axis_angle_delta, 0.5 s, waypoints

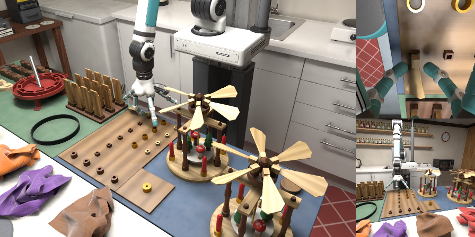R 440 -50 884, 0 0 -100, 59 -81 0, 158, tips 0 -118 127, 112 -36 129, 12 16 146, -72 99 125, -19 -6 147. Base. Camera 1142 616 1509, -66 -49 -57, -58 81 -2

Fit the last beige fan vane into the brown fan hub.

position: 0.0 0.1 -0.8; rotation: 0.00 -0.97 0.23 0.1; gripper: 15.7; thumb: 0.0 0.0 0.0; index: 0.0 0.0 0.0; middle: -0.2 -0.3 0.0; ring: 0.0 0.0 0.0; little: 0.4 0.1 0.0
